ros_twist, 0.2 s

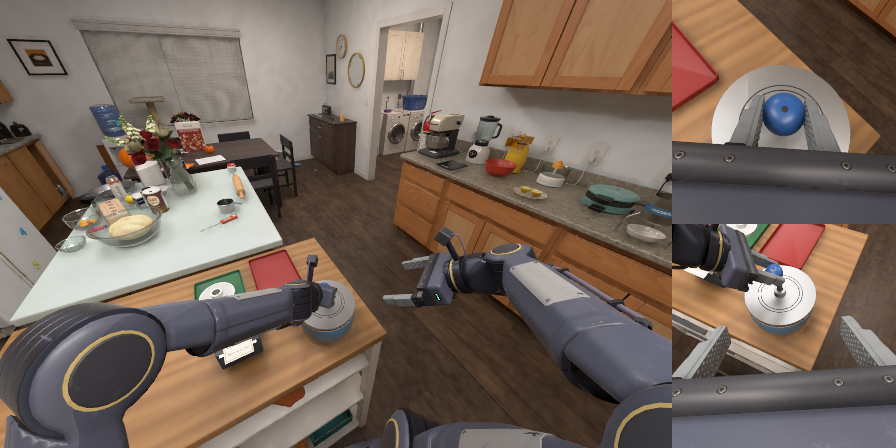R 306 -357 317, 71 35 -61, 48 -88 4, 110. L 486 -245 172, 53 -54 -65, -72 -69 0, 38. Base. Camera 49 -45 729, 73 -40 -56, -49 -87 0

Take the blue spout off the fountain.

right_twist: {linear: {x: -0.002, y: 0.000, z: 0.001}, angular: {x: 0.00, y: 0.00, z: 0.00}}
right_gripper: {position: 0.110}
left_twist: {linear: {x: -0.058, y: 0.147, z: -0.019}, angular: {x: 0.01, y: 0.00, z: 0.11}}
left_gripper: {position: 0.028}
cmd_vel: {linear: {x: 0.000, y: 0.000}, angular: {z: 0.00}}
